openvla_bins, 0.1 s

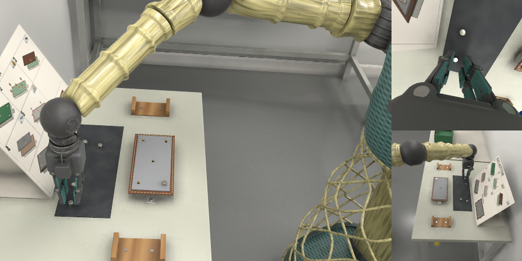R -307 151 1153, -7 78 63, 100 4 7, 22. Base. Camera 918, 9 -77 -63

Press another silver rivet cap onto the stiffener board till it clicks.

127 129 128 128 128 128 51 128 128 128
